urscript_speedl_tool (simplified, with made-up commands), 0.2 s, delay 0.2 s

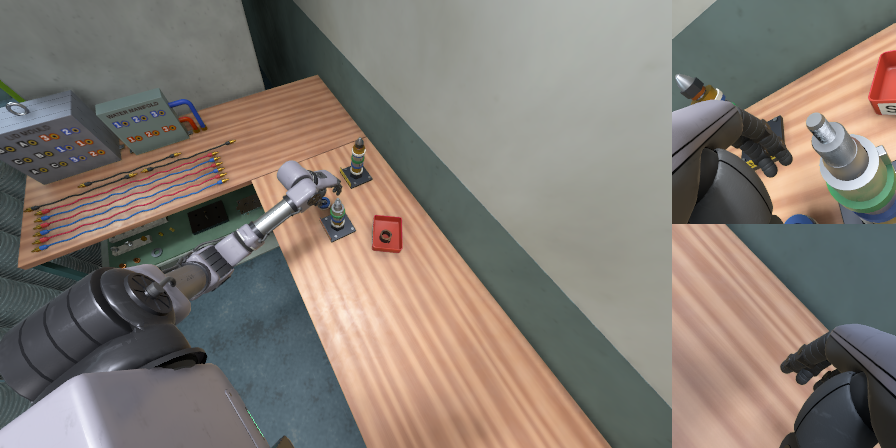R 374 777 -282, 0 100 0, 74 0 67, 96, tips 15 -12 123, 26 105 124, 5 106 125, -16 106 122, -40 102 103. L -28 738 497, 2 100 2, -74 2 -67, 62, tips 15 -8 124, 24 -86 125, 5 -85 125, -11 -41 64, -27 -38 59. Base. Head 48 62. Camera 879, 0 88 47, 100 0 0

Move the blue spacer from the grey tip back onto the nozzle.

right: speedl(in_tool([0.000, 0.000, 0.000, 0.00, 0.00, 0.00]), a=5)
right: rq_move(0)
right: set_thumb([0.000, 0.000, 0.000])
right: set_index([0.000, 0.000, 0.000])
right: set_middle([0.000, 0.000, 0.000])
right: set_ring([0.000, 0.000, 0.000])
right: set_little([0.000, 0.000, 0.000])
left: speedl(in_tool([-0.080, -0.028, 0.146, 0.00, 0.00, 0.00]), a=5)
left: rq_move(88)
left: set_thumb([0.000, 0.000, 0.000])
left: set_index([0.000, 0.000, 0.000])
left: set_middle([0.000, 0.000, 0.000])
left: set_ring([0.000, 0.000, 0.000])
left: set_little([0.000, 0.000, 0.000])
set_base([0.000, 0.000, 0.00])
set_head([0.00, 0.00])
